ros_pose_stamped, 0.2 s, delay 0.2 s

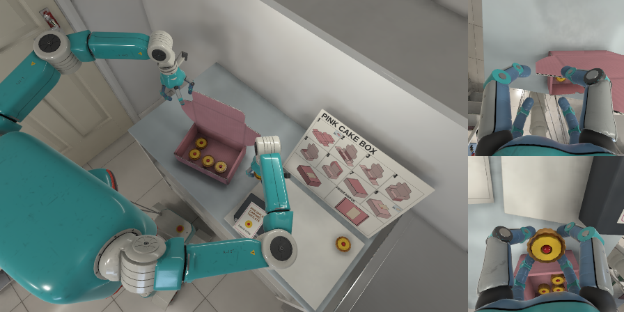R 470 -366 958, 0 -1 -100, -68 74 0, 46, tips 0 -29 122, 30 0 122, 0 30 122, -29 0 122. L 532 24 1090, 0 -11 -99, 77 -63 7, 61, tips 0 37 123, 37 0 123, 0 -37 123, -37 0 123. Base. Camera 115 -464 1886, 36 22 -91, 53 -85 0
right_pose: {position: {x: 0.4700, y: -0.3663, z: 0.9577}, orientation: {x: 0.363, y: -0.932, z: 0.003, w: 0.003}}
right_gripper: {position: 0.0456}
right_thumb: {thumb_x: 0.0000, thumb_y: -0.0290, thumb_z: 0.1221}
right_index: {index_x: 0.0298, index_y: 0.0000, index_z: 0.1221}
right_middle: {middle_x: 0.0000, middle_y: 0.0300, middle_z: 0.1223}
right_ring: {ring_x: -0.0291, ring_y: 0.0000, ring_z: 0.1221}
left_pose: {position: {x: 0.5315, y: 0.0242, z: 1.0897}, orientation: {x: 0.903, y: 0.425, z: -0.021, w: 0.050}}
left_gripper: {position: 0.0611}
left_thumb: {thumb_x: 0.0000, thumb_y: 0.0371, thumb_z: 0.1227}
left_index: {index_x: 0.0374, index_y: 0.0000, index_z: 0.1233}
left_middle: {middle_x: 0.0000, middle_y: -0.0374, middle_z: 0.1230}
left_ring: {ring_x: -0.0371, ring_y: 0.0000, ring_z: 0.1233}
base: {forward: 0.0000, left: 0.0000, turn_left: 0.000}

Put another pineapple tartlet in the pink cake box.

right_pose: {position: {x: 0.4831, y: -0.2550, z: 0.9582}, orientation: {x: 0.391, y: -0.920, z: 0.003, w: 0.001}}
right_gripper: {position: 0.0310}
right_thumb: {thumb_x: 0.0000, thumb_y: -0.0235, thumb_z: 0.1200}
right_index: {index_x: 0.0206, index_y: 0.0000, index_z: 0.1193}
right_middle: {middle_x: 0.0000, middle_y: 0.0198, middle_z: 0.1191}
right_ring: {ring_x: -0.0200, ring_y: 0.0000, ring_z: 0.1193}
left_pose: {position: {x: 0.5316, y: 0.0244, z: 1.0901}, orientation: {x: 0.903, y: 0.425, z: -0.021, w: 0.050}}
left_gripper: {position: 0.0612}
left_thumb: {thumb_x: 0.0000, thumb_y: 0.0369, thumb_z: 0.1227}
left_index: {index_x: 0.0375, index_y: 0.0000, index_z: 0.1233}
left_middle: {middle_x: 0.0000, middle_y: -0.0366, middle_z: 0.1233}
left_ring: {ring_x: -0.0367, ring_y: 0.0000, ring_z: 0.1233}
base: {forward: -0.0001, left: -0.0001, turn_left: 0.000}
